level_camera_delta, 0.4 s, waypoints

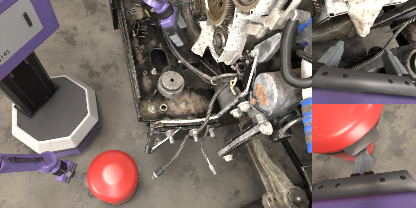R -265 1293 175, 62 75 -23, -30 -4 -95, 0. L 174 842 720, 59 79 -13, -18 -3 -98, 94. Camera 1632, 7 91 42, 100 -8 0

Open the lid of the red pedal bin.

R528401501499502495501 L500500500
